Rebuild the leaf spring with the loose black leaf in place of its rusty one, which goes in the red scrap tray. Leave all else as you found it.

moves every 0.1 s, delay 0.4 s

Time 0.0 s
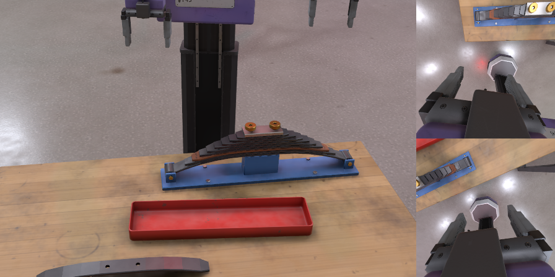C533 R463638576500600500400500508094e443567656 L585631594500600500400500508094e545557666

hold
B503500502
B512500506
B524500512
B536501518
B547501523
L501502496 B556501527
B564502530
R501500499 B568502535
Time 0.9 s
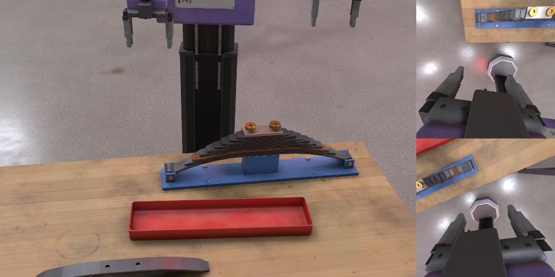C533 R465637570500600499400500506094e444567651 L587630591500600499400500506094e545557662

B571502535
B571502533
B570502534
B565502532
B559502529
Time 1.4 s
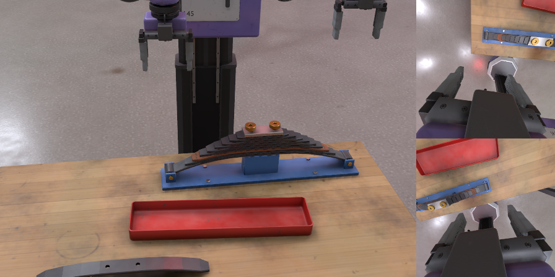C533 R479638536500600500400500496094e449567617 L599631570500600500400500496094e549557638

B550501525
L500499503 B540501519
R498499503 L499499502 B528501513
B515501508
hold
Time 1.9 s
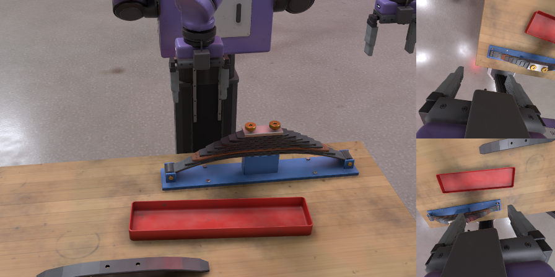C533 R499638501500600500401500485094e460567578 L614631548500600500401500485094e557557611

hold
hold
hold
R501501498
hold
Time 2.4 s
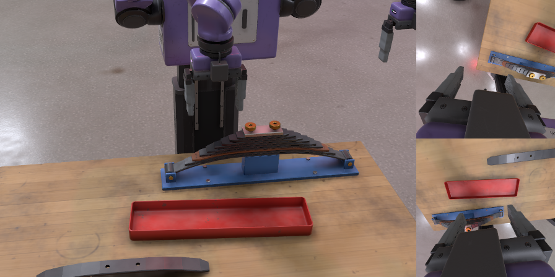C533 R505638491500600500402500481094e465567564 L619632542500600500402500482094e561558600

hold
hold
B500500500
R500501500500502500500
R500505499500506500500e498502497
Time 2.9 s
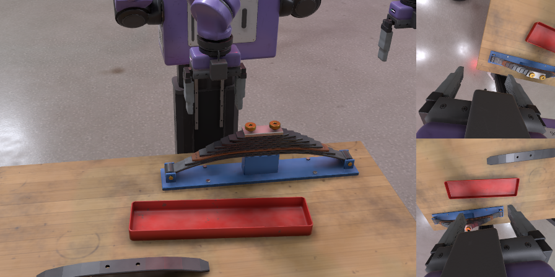C533 R505638492500600500402500481094e465567564 L618631542500600500402500482094e561558601

R500509499501512501500e496504494
R500514500501519501500e493506491
R500518501501526501500e492508488
R501523500501532501500e490510486
R501525499501537501500e488512484
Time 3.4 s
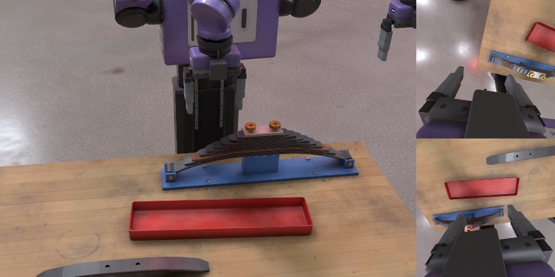C533 R505639492500600500401500485094e465567564 L618631543500600500402500482094e561558601

R502526499500541501500e487513483
R502526498499543501500e486514483
R503524498499543501500e486515483
R503522498499541500500e486515484
R503520498498539500500e487515486
